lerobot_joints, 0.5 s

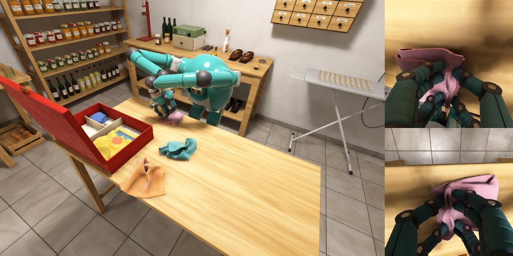R joints 133 65 -91 124 101 -65 -7, 428 -55 27, 6 21 -98, -5 98 20, 10, tips 0 -14 144, 12 14 146, -12 13 145. L joints 139 22 -97 69 -66 94 -15, 497 -52 26, -9 26 -96, 3 -96 -26, 11, tips 0 13 144, 12 -14 146, -12 -15 146. Torso joints 330. Base. Camera 1244 566 714, -68 -37 -63, -51 86 5
{"right_j1.pos": 132.8, "right_j2.pos": 64.6, "right_j3.pos": -90.8, "right_j4.pos": 123.8, "right_j5.pos": 101.0, "right_j6.pos": -65.5, "right_j7.pos": -6.7, "right_grip.pos": 8, "right_thumb_x.pos": 0.0, "right_thumb_y.pos": -13.7, "right_thumb_z.pos": 143.7, "right_index_x.pos": 11.5, "right_index_y.pos": 14.0, "right_index_z.pos": 145.5, "right_middle_x.pos": -11.5, "right_middle_y.pos": 13.4, "right_middle_z.pos": 145.2, "left_j1.pos": 138.6, "left_j2.pos": 21.8, "left_j3.pos": -96.6, "left_j4.pos": 69.0, "left_j5.pos": -66.0, "left_j6.pos": 93.7, "left_j7.pos": -15.5, "left_grip.pos": 8, "left_thumb_x.pos": 0.0, "left_thumb_y.pos": 13.4, "left_thumb_z.pos": 143.9, "left_index_x.pos": 11.5, "left_index_y.pos": -14.0, "left_index_z.pos": 145.7, "left_middle_x.pos": -11.5, "left_middle_y.pos": -14.7, "left_middle_z.pos": 145.9, "t1.pos": 329.6, "forward.pos": 0.0, "left.pos": 0.0, "turn_left.pos": 0.0}

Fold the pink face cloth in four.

{"right_j1.pos": 133.6, "right_j2.pos": 65.6, "right_j3.pos": -90.7, "right_j4.pos": 124.2, "right_j5.pos": 101.7, "right_j6.pos": -67.4, "right_j7.pos": -7.4, "right_grip.pos": 32, "right_thumb_x.pos": 0.0, "right_thumb_y.pos": -27.8, "right_thumb_z.pos": 145.4, "right_index_x.pos": 11.5, "right_index_y.pos": 29.7, "right_index_z.pos": 147.0, "right_middle_x.pos": -11.5, "right_middle_y.pos": 29.5, "right_middle_z.pos": 146.7, "left_j1.pos": 138.8, "left_j2.pos": 22.6, "left_j3.pos": -95.3, "left_j4.pos": 69.9, "left_j5.pos": -65.9, "left_j6.pos": 91.9, "left_j7.pos": -14.7, "left_grip.pos": 31, "left_thumb_x.pos": 0.0, "left_thumb_y.pos": 27.4, "left_thumb_z.pos": 145.9, "left_index_x.pos": 11.5, "left_index_y.pos": -30.2, "left_index_z.pos": 146.5, "left_middle_x.pos": -11.5, "left_middle_y.pos": -28.2, "left_middle_z.pos": 146.7, "t1.pos": 329.5, "forward.pos": -0.1, "left.pos": 0.2, "turn_left.pos": 0.0}
